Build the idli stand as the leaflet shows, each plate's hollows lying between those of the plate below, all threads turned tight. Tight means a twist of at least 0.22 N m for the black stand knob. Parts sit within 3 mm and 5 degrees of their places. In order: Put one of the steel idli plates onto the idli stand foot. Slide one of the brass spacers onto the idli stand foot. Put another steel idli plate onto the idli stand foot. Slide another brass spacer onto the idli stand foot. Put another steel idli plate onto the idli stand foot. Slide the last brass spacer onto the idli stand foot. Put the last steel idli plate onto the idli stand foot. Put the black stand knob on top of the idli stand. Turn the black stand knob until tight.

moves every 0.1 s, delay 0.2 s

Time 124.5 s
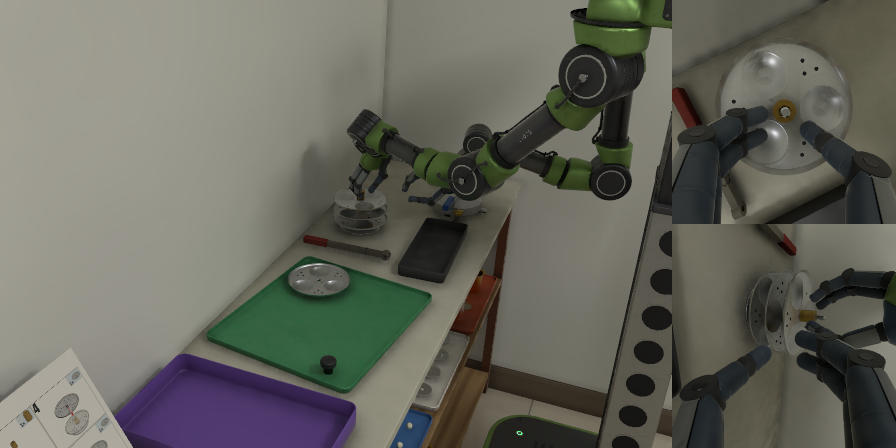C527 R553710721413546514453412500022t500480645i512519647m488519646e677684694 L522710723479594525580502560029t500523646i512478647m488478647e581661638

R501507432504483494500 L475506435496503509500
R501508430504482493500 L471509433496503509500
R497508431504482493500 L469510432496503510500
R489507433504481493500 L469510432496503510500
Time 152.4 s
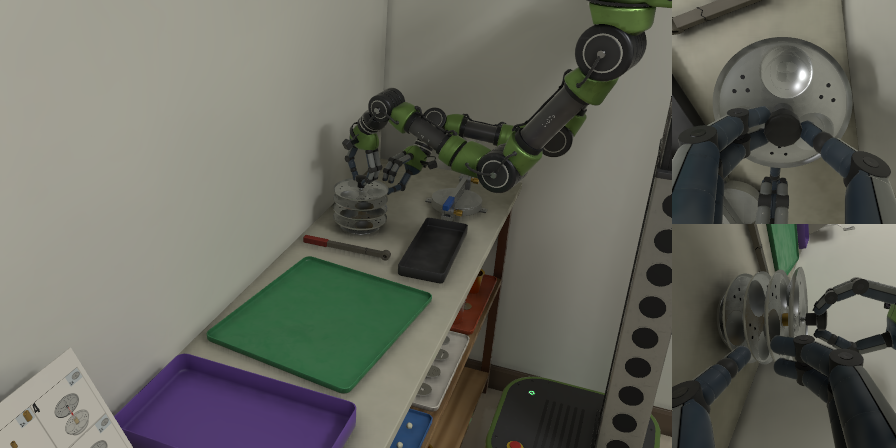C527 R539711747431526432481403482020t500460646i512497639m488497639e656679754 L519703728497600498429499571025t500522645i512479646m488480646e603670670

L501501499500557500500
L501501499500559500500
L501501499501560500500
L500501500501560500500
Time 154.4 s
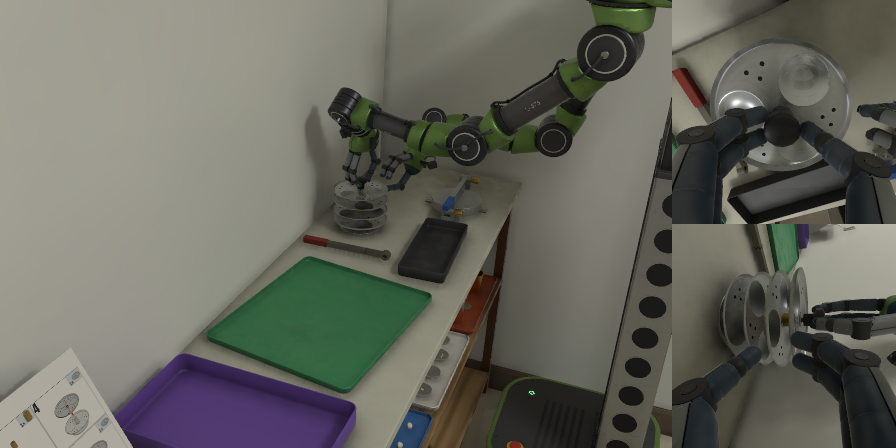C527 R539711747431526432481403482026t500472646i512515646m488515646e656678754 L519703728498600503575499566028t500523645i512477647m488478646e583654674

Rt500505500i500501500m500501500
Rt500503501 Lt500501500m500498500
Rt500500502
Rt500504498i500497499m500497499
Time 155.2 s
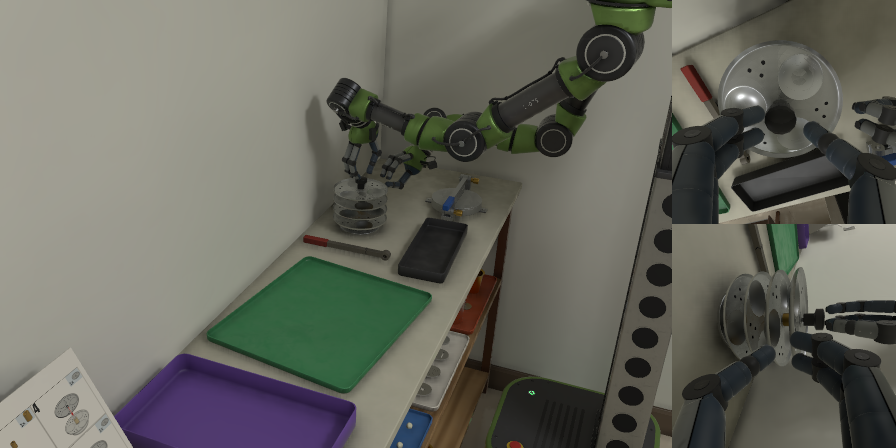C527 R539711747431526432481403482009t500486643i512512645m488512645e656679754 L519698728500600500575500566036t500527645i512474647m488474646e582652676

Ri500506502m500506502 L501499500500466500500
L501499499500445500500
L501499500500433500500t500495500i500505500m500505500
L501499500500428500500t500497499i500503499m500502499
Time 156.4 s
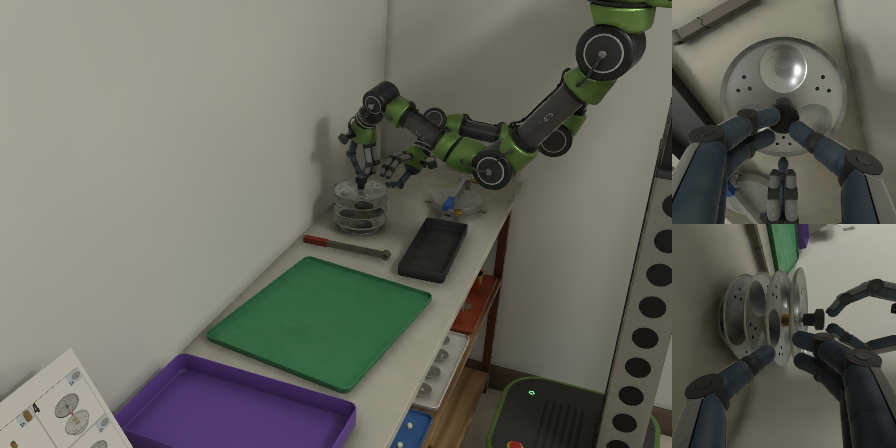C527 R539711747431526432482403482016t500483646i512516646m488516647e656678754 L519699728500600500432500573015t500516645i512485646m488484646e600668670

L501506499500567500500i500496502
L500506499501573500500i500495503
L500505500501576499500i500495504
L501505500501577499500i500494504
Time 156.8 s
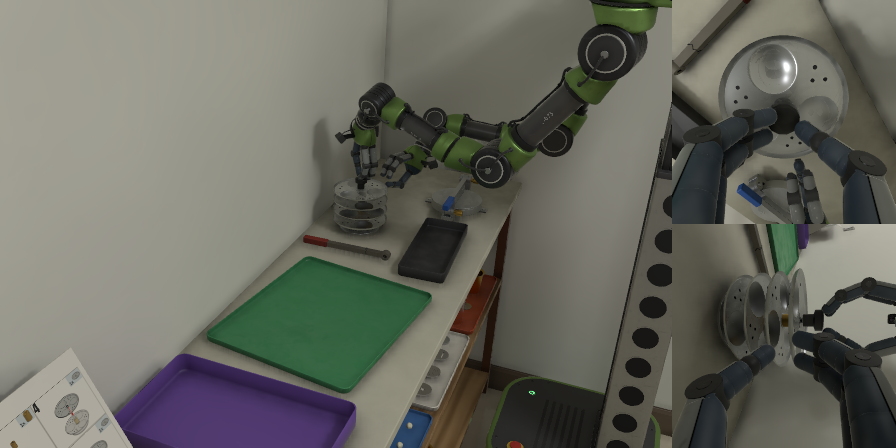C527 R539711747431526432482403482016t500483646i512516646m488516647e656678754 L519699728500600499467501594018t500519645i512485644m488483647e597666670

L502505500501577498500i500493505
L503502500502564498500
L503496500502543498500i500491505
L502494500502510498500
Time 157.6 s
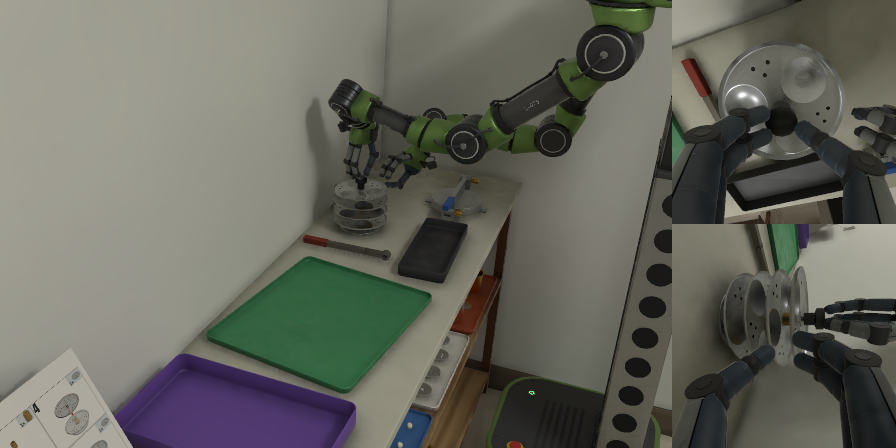C527 R538712747431526432481403482016t500483646i512516646m488516647e656679754 L519699729499600499566501575022t500519645i512478649m488482647e583654675

L502498500501426500500i500504498
L501499501501425500500i500502499
L500499501501425501500
L500502501501438502500
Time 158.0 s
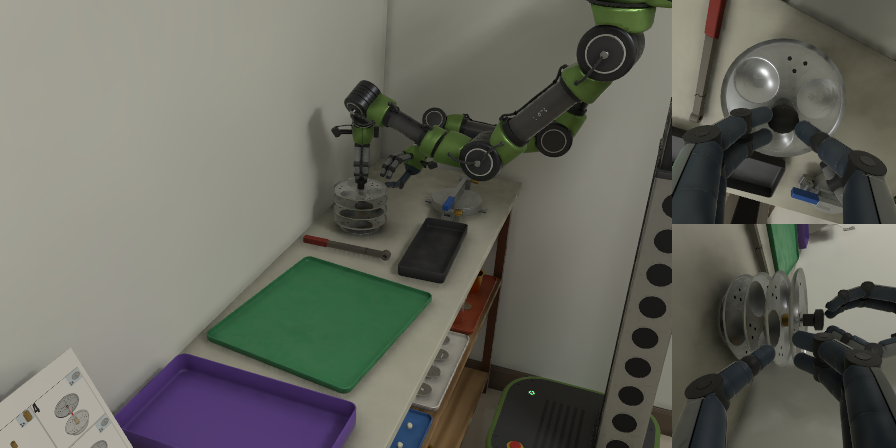C527 R539711747431526432482403482016t500483646i512516646m488516647e656679754 L519698728500600499498501600020t500519645i512481647m488482647e593664671

L500507501501460502500
L501509500501493501500
L502507500500527501500
L502504500500552500500
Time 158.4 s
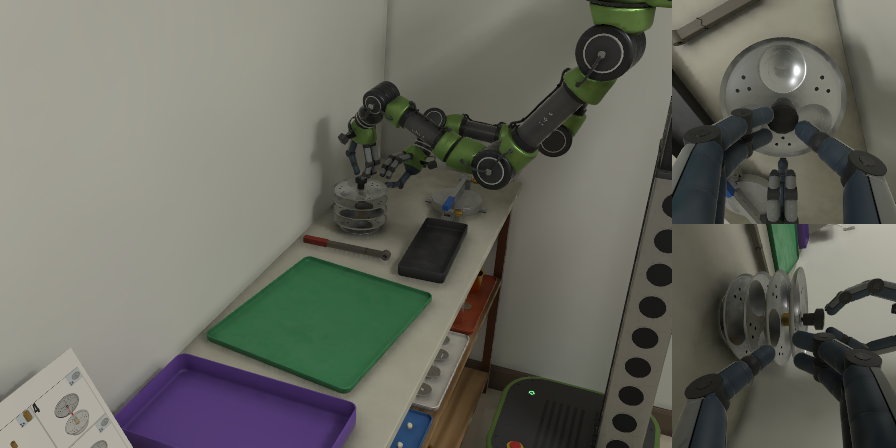C527 R539711747431526432482403482016t500483646i512516646m488516647e656678754 L519699728501600500434501575020t500519645i512482647m488482647e600668670

L501503500500567500500
L501502500501573500500
L501502500501576500500
L501502500501577499500
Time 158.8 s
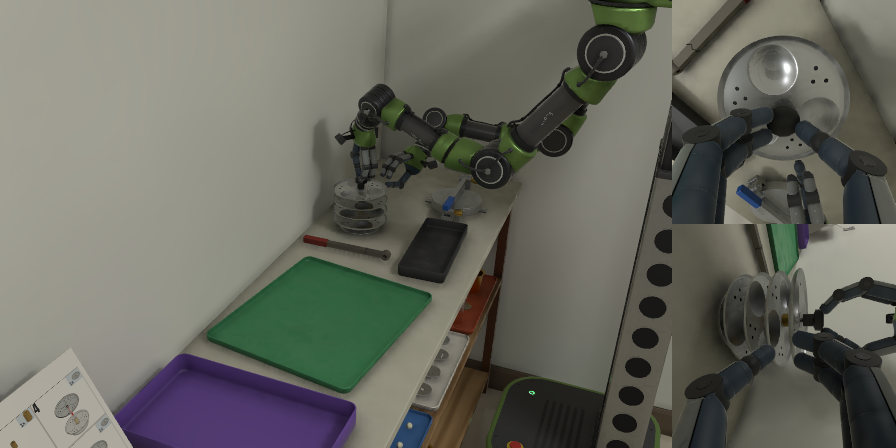C527 R539711747431526432482403482016t500483646i512516646m488516647e656678754 L519700728500600499467501594020t500519645i512482646m488482647e597667670

L501502500501577499500i500502500
L502498500502565498500
L502493501502543498500t500499501i500503500
L502491501502510498500i500502500m500501500
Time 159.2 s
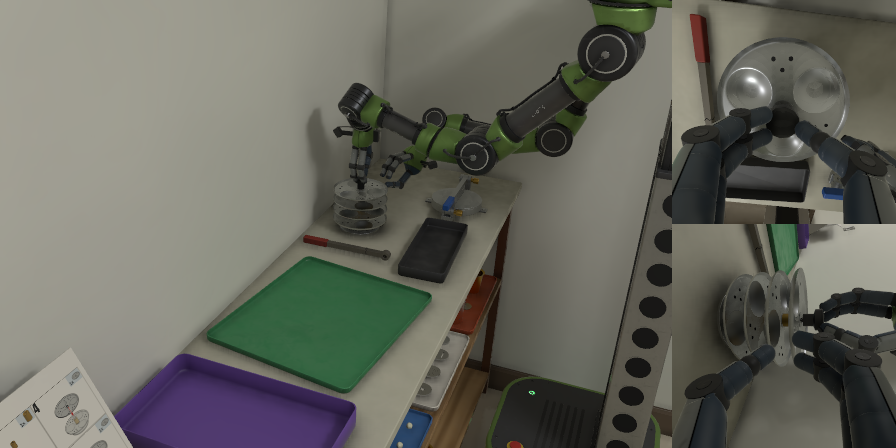C527 R539711747431526432482403482016t500483646i512516646m488516647e656678754 L519700728499600498546502589020t500519645i512481647m488482647e587658673

L501492501501475499500t500496499i500505499m500504499
L501494500500448500500t500500499i500500499m500501500
L502496499500433500500t500501500i500499500
L502497500501428500500
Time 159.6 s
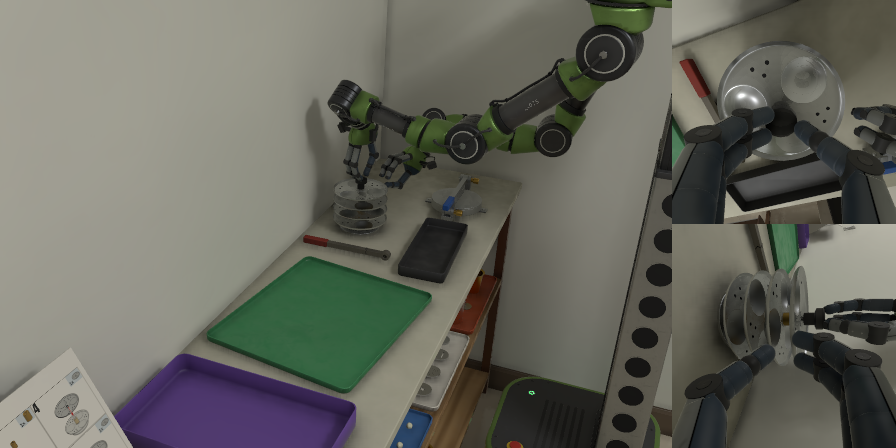C527 R538712747431526432481403482016t500483646i512516646m488516647e656679754 L519699729500600500561500579016t500517645i512484647m488483646e585656673

L501499500501426500500m500499500
L500499500501426501500
L500499500501425501500
L501501501501438502500
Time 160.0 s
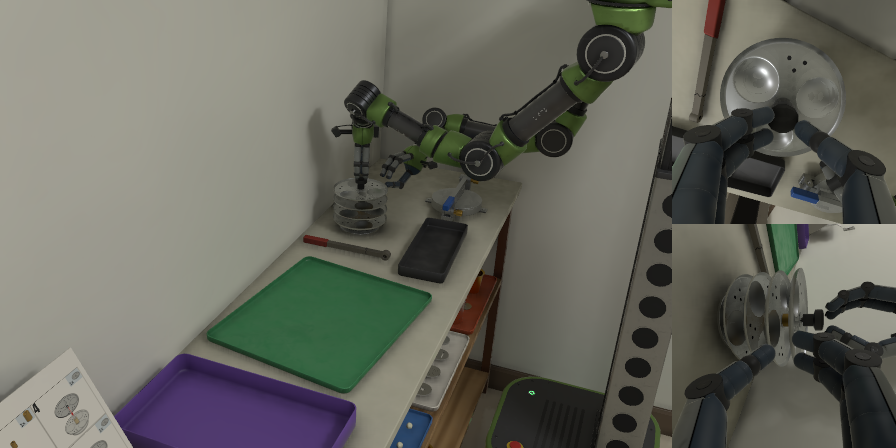C527 R539711747431526432482403482016t500483646i512516646m488516647e656679754 L519698728501600499498501600019t500519646i512482647m488483647e593664670

L501507501501459502500
L501509501500492501500
L501508500500527500500
L501504500500553500500
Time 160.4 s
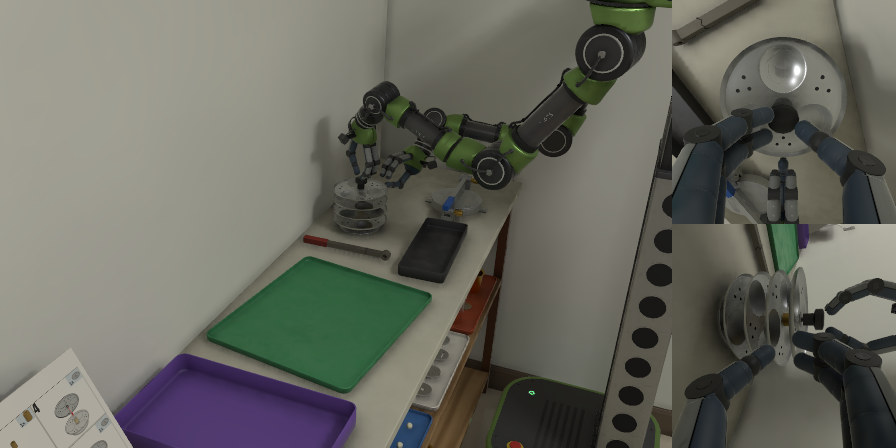C527 R539711747431526432482403482016t500483646i512516646m488516647e656678754 L519699728501600500434500575019t500519646i512482647m488483647e600668670

L501504499500568500500i500501500
L501503499501573500500
L501502500501576500500
L501502500502576499500
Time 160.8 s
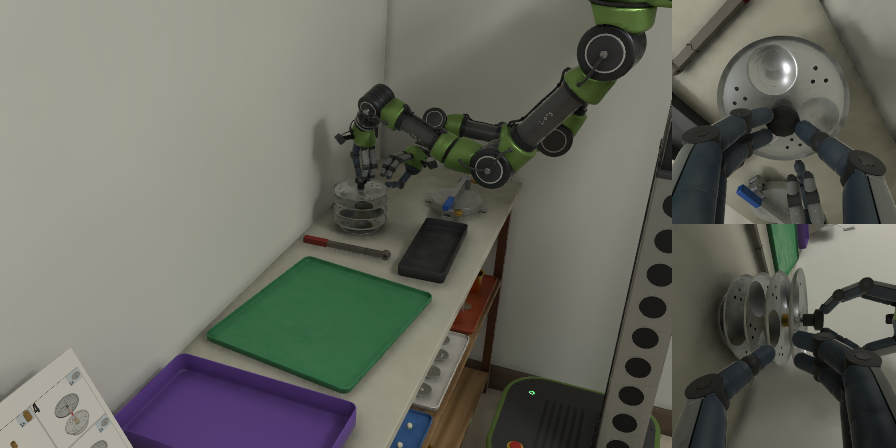C527 R539711747431526432482403482016t500483646i512516646m488516647e656678754 L519700728500600499467501594020t500519646i512481646m488483647e597666670

L501502500501577499500
L502498500502564498500i500502500
L502493501502543498500i500503500
L501491501501510499500i500503500
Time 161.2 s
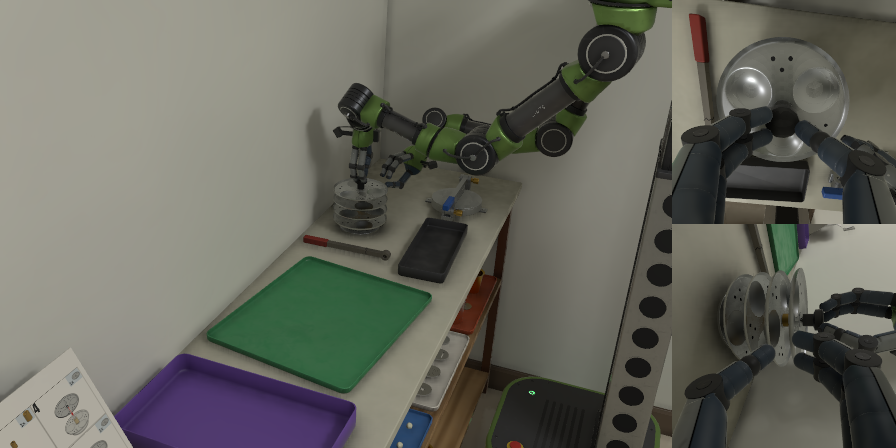C527 R539711747431526432482403482016t500483646i512516646m488516647e656678754 L519700728499600499546502589020t500519646i512481646m488483646e587658673

L501492501501475500500t500499499
L502494500500448500500t500499500i500501500
L502497499501433500500i500499500
L502498499501428500500
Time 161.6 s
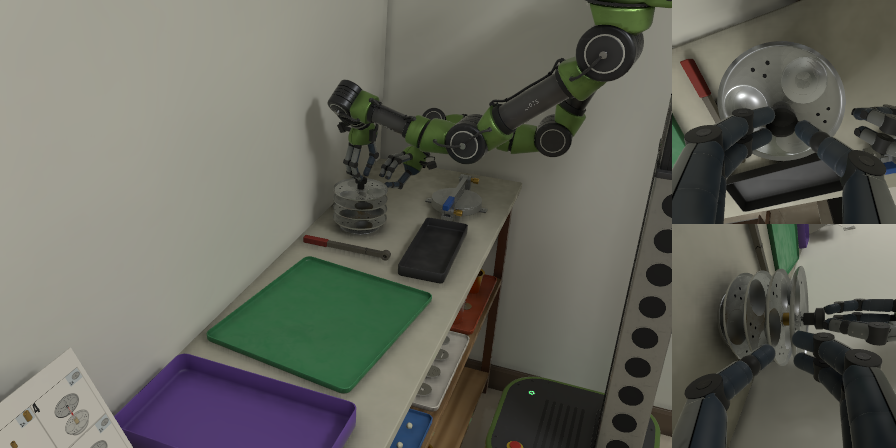C527 R538712747431526432481403482016t500483646i512516646m488516647e656679754 L519699729499600500567501575019t500519646i512483647m488482647e583654675

L501499500501426500500
L500499501501426500500
L500499501501425501500t500501500
L500501501501438502500
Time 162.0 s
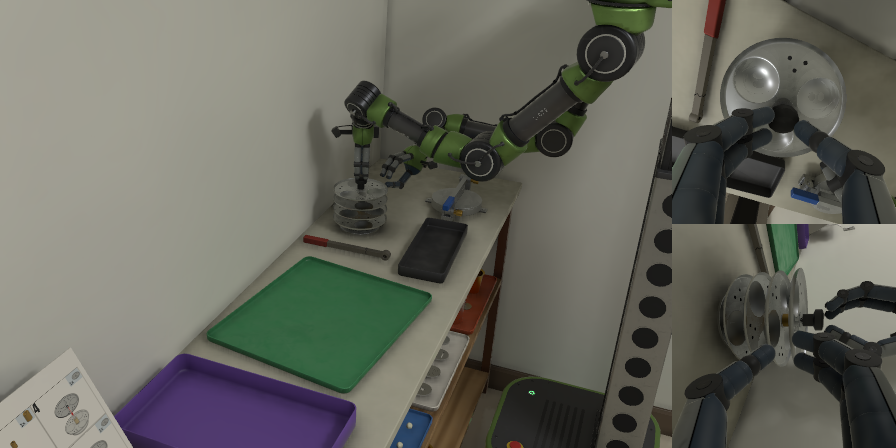C527 R539711747431526432482403482016t500483646i512516646m488516647e656679754 L519698728500600499498501600019t500518646i512483647m488482647e593664670

L501506500501459502500
L501509500501492501500
L502508500500527501500
L502504500500553500500
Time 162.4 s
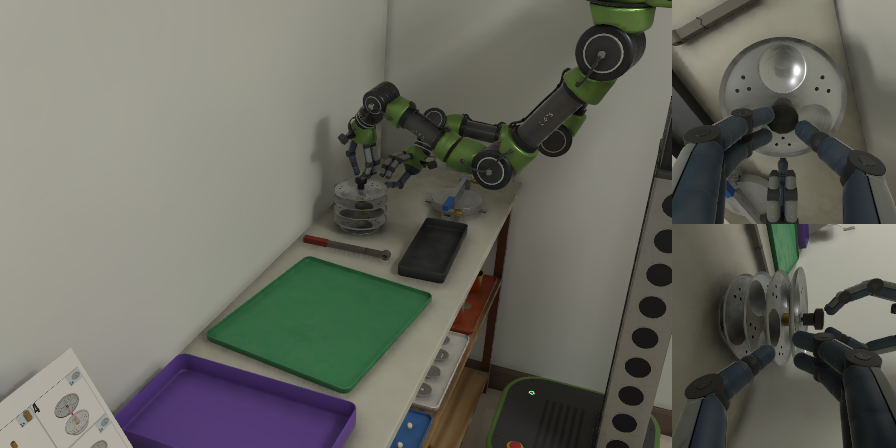C527 R539711747431526432482403482016t500483646i512516646m488516647e656678754 L519699728501600500434500575020t500519646i512482647m488482647e600668670

L501503500500568500500
L501503500500574500500t500499500
L501502500501576500500
L502502500501576499500
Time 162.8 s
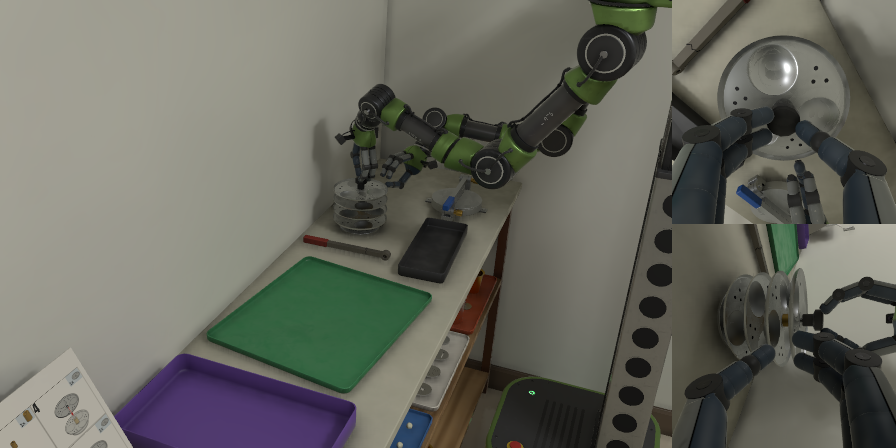C527 R539711747431526432482403482016t500483646i512516646m488516647e656678754 L519700728500600499467501594020t500520646i512482646m488482647e597667670

L502502500501576499500
L502499500502564498500t500499500
L502493500502543498500i500502501
L501491501i500503500
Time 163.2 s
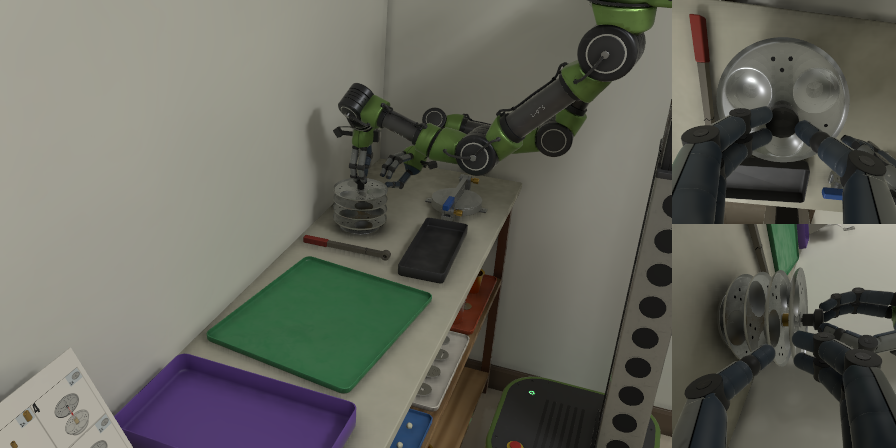C527 R539711747431526432482403482016t500483646i512516646m488516647e656678754 L519700728498600498554502584021t500519646i512481647m488482647e585656674

hold
L502494500
Li500500499
Lt500501500i500499500
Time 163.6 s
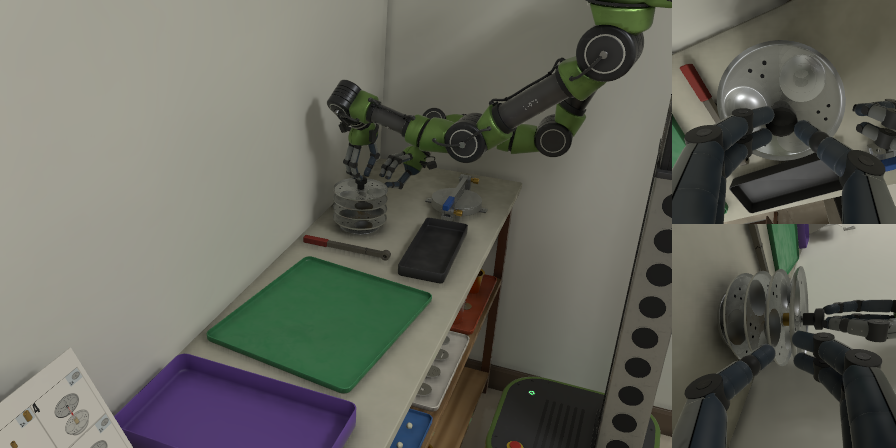C527 R538712747431526432481403482016t500483646i512516646m488516647e656679754 L519699728500600500575500567019t500518646i512483647m488482647e582653675

hold
hold
hold
L500499497
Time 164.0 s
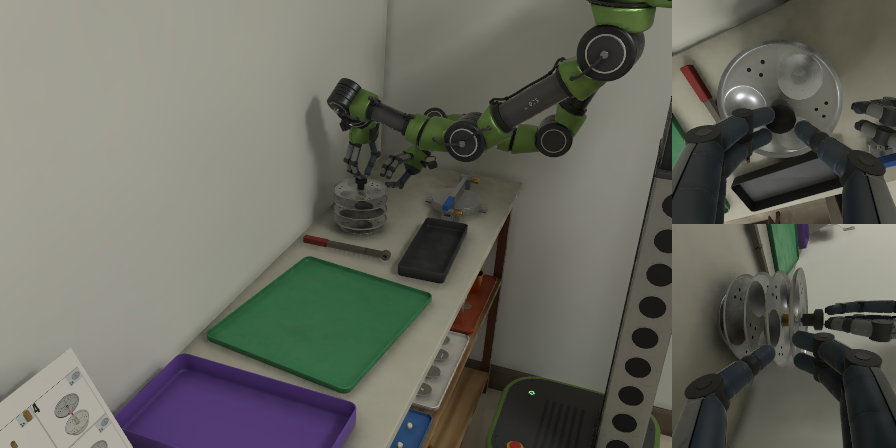C527 R539711747431526432482403482016t500483646i512516646m488516647e656679754 L519698728500600500575500566019t500519646i512483647m488482647e582652676

L500499496
L500499496
hold
hold
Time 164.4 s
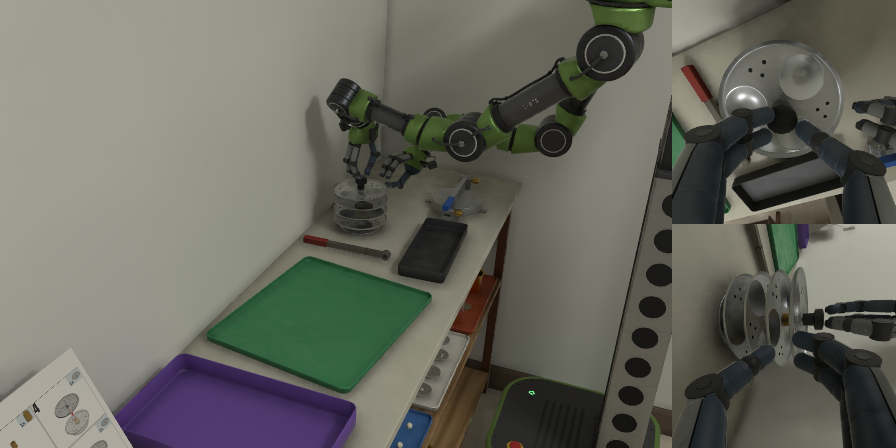C527 R539711747431526432482403482016t500483646i512516646m488516647e656679754 L519698728500600500575500566020t500519646i512483647m488482647e582652675

hold
L501499499500477500500
L500499499500455500500
L501500499500436500500
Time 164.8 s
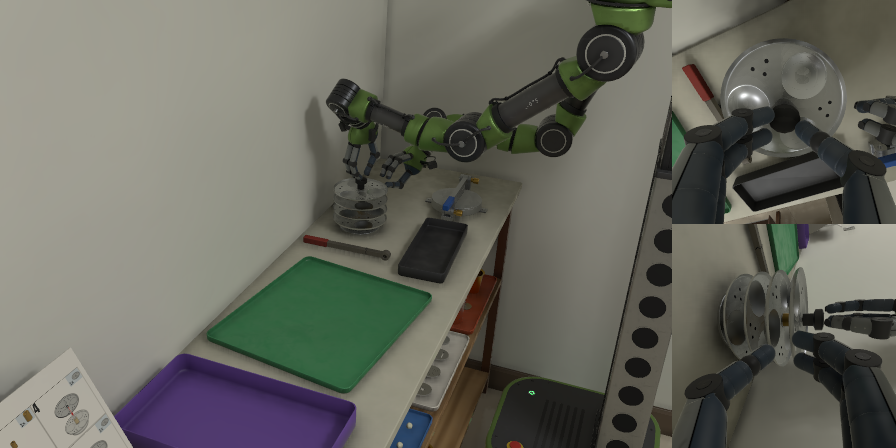C527 R539711747431526432481403482016t500483646i512516646m488516647e656679754 L519698727500600500575500566020t500519646i512483647m488482647e582652675

L501499500500429500500
L501499500501426500500
L501498501501425501500
L501499501501425501500
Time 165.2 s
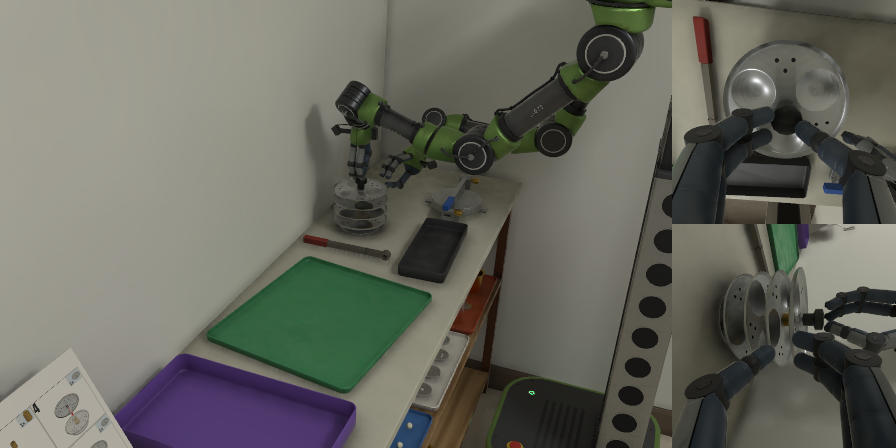C527 R539711747431526432481403482016t500483646i512516646m488516647e656679754 L518698727500600499528501596020t500519646i512483647m488482647e589660671

L501500501501429501500
L500504501501449502500
L500508500501474502500
L501509500500511501500
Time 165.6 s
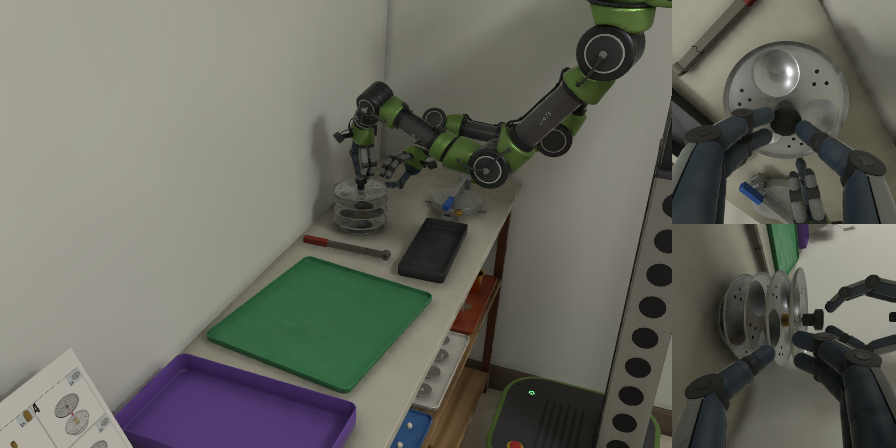C527 R539711747431526432482403482016t500483646i512516646m488516647e656678754 L518698727501600500442501582020t500519646i512483647m488482647e599668670

L502506499499541500500
L502503499500561500500
L502503499500571500500t500499500
L502503499501575500500
